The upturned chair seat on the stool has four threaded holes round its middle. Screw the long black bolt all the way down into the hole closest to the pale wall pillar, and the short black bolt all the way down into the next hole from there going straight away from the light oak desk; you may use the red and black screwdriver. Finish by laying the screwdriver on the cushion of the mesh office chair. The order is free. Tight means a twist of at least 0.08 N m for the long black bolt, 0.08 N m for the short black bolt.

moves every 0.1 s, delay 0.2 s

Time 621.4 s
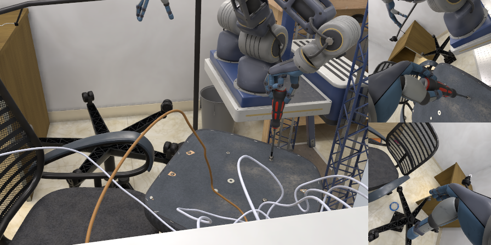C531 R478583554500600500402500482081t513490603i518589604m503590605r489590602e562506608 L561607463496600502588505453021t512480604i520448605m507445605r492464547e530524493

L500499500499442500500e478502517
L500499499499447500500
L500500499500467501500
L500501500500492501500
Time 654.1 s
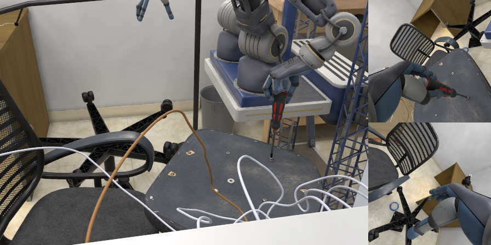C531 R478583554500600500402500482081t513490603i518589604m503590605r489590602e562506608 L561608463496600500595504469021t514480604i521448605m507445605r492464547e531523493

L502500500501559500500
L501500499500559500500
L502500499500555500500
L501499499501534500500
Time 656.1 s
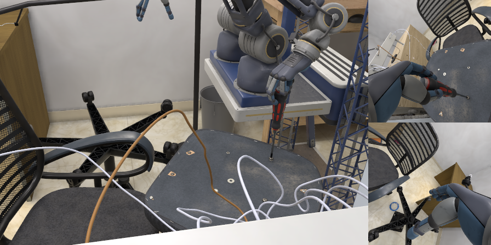C531 R478583554500600500402500482081t513490603i518589604m503590605r489590602e562506608 L560608462496600497588505548021t514480604i521448605m507445605r492464547e524523500

L502500501500559500500e515504480
L503500501500560500500
L503500501500559500500
L502500500501559500500e494506496
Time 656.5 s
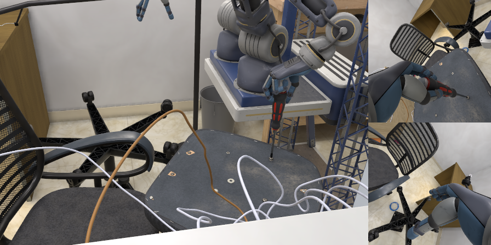C531 R478583554500600500402500482081t513490603i518589604m503590605r489590602e562506608 L561608463496600501595504469021t514480604i521448605m507445605r492464547e531523493

L502500500501559500500
L502500499500559500500
L502500499500554500500
L501500499500534500500
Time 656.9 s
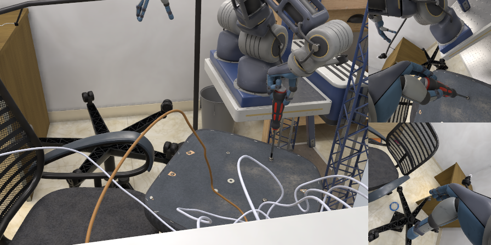C531 R478583554500600500402500482081t513490603i518589604m503590605r489590602e562506608 L561608463498600504536504407021t514480604i521448605m507445605r492464547e528524495

hold
L501500500500502500500
hold
hold
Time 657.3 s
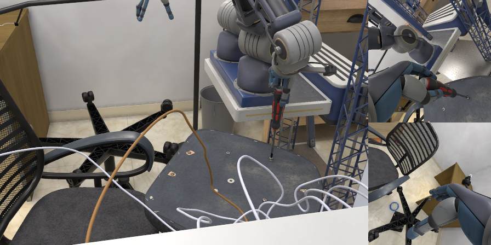C531 R478583554500600500402500482081t513490603i518589604m503590605r489590602e562506608 L562608463500600504496504400021t514480604i521448605m507445605r492464547e527523497

L501499501
L501498501500496500500
L500498502500475500500e500505490
L500499502500453500500
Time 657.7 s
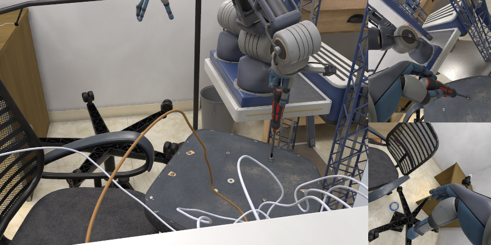C531 R478583554500600500402500482081t513490603i518589604m503590605r489590602e562506608 L562608463500600504497504400021t514480604i521448605m507445605r492464547e527523497

L500499501500444501500
L500499500500443501500
L499499501500442500500
L499499501500442500500e502496506
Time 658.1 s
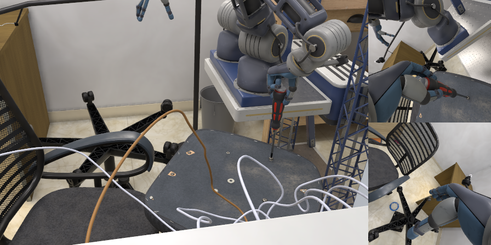C531 R478583554500600500402500482081t513490603i518589604m503590605r489590602e562506608 L561608463496600503568505427021t514480604i521448605m507445605r492464547e530524492

L499498500499443500500
L499499499499443500500e490496517
L499499499500442501500
L500499499500446501500e472505519
